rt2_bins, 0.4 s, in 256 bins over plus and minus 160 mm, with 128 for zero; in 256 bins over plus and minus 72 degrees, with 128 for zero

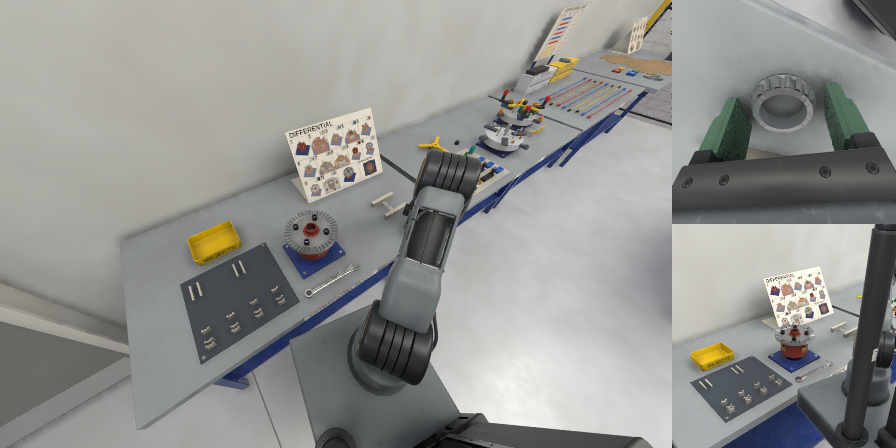R 412 -360 869, 1 0 -100, -70 71 -1, 70. Base. Camera 10 137 1564, 58 -25 -77, -39 -92 0

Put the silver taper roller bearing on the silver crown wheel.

0 128 128 123 128 128 128 174 128 128 128
